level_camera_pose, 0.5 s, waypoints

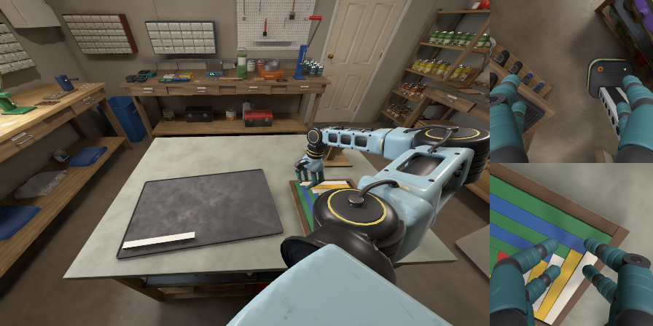R 270 531 465, 1 99 -15, -47 14 87, 28, tips 19 -22 131, 19 22 131, -19 22 131, -19 -22 131. L -530 309 -154, 0 100 0, 68 0 73, 112, tips 19 66 131, 19 -66 131, -19 -66 131, -19 66 131. Base. Head -47 42. Camera 613, 0 67 74, 100 0 0
R567633366501599485453514587028t500500500i500500500m500500500r500500500 L368577212500600500568500573112t500500500i500500500m500500500r500500500 B500500500 E500500

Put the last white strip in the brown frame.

R533633353500599488408505539028t500501500i500499500
